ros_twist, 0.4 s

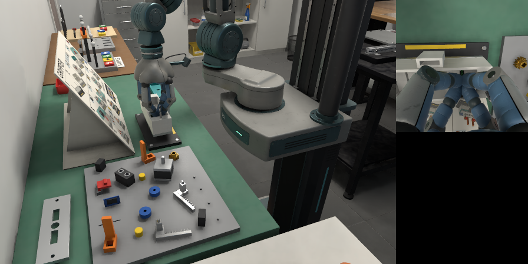R 374 -48 940, 1 9 -100, 72 69 7, 3, tips 0 -11 154, 11 0 155, 0 11 155, -11 0 155. Base. Camera 545 741 1359, -30 -80 -53, -93 36 -1

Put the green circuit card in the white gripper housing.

twist: {linear: {x: -0.002, y: 0.007, z: 0.008}, angular: {x: -0.22, y: 0.02, z: 0.00}}
gripper: {position: 0.018}
thumb: {thumb_x: 0.000, thumb_y: -0.045, thumb_z: 0.023}
index: {index_x: 0.073, index_y: 0.000, index_z: 0.040}
middle: {middle_x: 0.000, middle_y: 0.073, middle_z: 0.040}
ring: {ring_x: -0.070, ring_y: 0.000, ring_z: 0.040}
cmd_vel: {linear: {x: 0.000, y: 0.000}, angular: {z: 0.000}}
